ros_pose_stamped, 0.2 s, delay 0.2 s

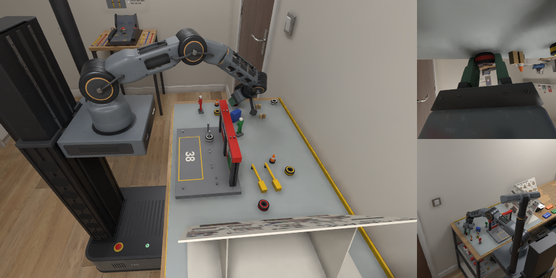R 556 254 32, -40 51 -76, -79 -62 0, 32. Base. Camera 375 -661 609, 4 74 -67, 100 -5 1
pose: {position: {x: 0.5559, y: 0.2542, z: 0.0319}, orientation: {x: -0.844, y: 0.411, z: 0.310, w: 0.148}}
gripper: {position: 0.0324}
base: {forward: 0.0000, left: 0.0000, turn_left: 0.000}

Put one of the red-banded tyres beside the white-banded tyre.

pose: {position: {x: 0.5549, y: 0.2525, z: 0.0432}, orientation: {x: -0.852, y: 0.394, z: 0.313, w: 0.142}}
gripper: {position: 0.0001}
base: {forward: 0.0001, left: 0.0000, turn_left: 0.000}
